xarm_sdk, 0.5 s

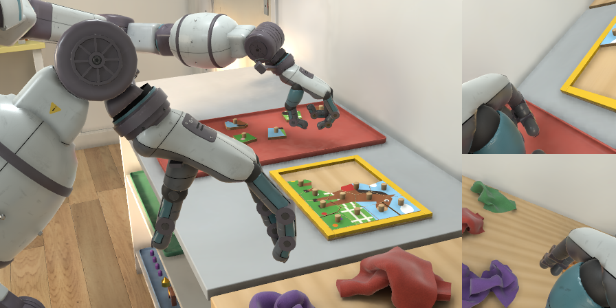R 682 -397 263, 0 0 -100, 100 0 0, 119, tips 21 -14 152, 30 130 154, 6 130 155. L 791 478 52, 3 -1 -100, -100 7 -3, 10, tips 24 -37 133, 26 -79 135, 9 -54 93. Base. Camera 787 -1026 654, -13 90 -41, 99 12 -4
right.set_servo_cartesian([681.5, -397.3, 263.3, -180.0, -0.1, 90.0])
right.set_gripper_position(850)
right.move_thumb(21.3, -13.5, 151.9)
right.move_index(30.0, 129.6, 153.6)
right.move_middle(5.7, 130.2, 154.5)
left.set_servo_cartesian([790.9, 478.2, 52.0, -178.2, -0.6, -93.8])
left.set_gripper_position(68)
left.move_thumb(24.2, -36.9, 133.4)
left.move_index(26.3, -79.2, 135.2)
left.move_middle(8.6, -54.4, 92.8)
base.move(0.0, 0.0, 0.0)

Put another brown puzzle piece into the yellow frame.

right.set_servo_cartesian([681.5, -397.4, 263.3, -180.0, -0.1, 90.0])
left.set_servo_cartesian([796.1, 536.7, 51.8, -178.1, 0.1, -72.0])
left.set_gripper_position(71)
left.move_thumb(24.3, -36.7, 132.6)
left.move_index(26.6, -79.6, 135.2)
left.move_middle(8.6, -54.7, 92.7)
